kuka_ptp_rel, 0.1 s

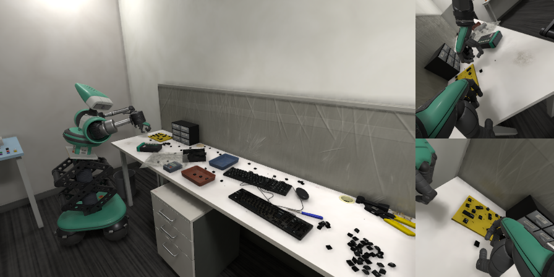R joints 124 22 -101 106 64 -77 89, 555 34 84, 1 1 -100, 100 1 1, 10, tips 17 29 107, 17 65 108, 6 43 74, -10 40 66, -21 39 59. L joints 86 63 -58 94 111 -80 -53, 551 239 80, 0 -1 -100, -15 99 -1, 34, tips 15 -13 109, 15 -81 110, 6 -43 74, -10 -40 66, -21 -39 59. Torso joints 107. Base. Camera -192 -1894 702, 58 75 -33, 79 -62 -1

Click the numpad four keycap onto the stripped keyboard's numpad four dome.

R: PTP_REL {A1 -0.02, A2 0.18, A3 -0.01, A4 0.08, A5 -0.02, A6 0.09, A7 -0.04}
R: GRIP(9.7)
L: PTP_REL {A1 0.07, A2 -0.13, A3 -0.04, A4 0.00, A5 -0.11, A6 -0.02, A7 0.14}
L: GRIP(34.4)
SET_base({forward 2.4, left 12.9, turn_left -0.13})
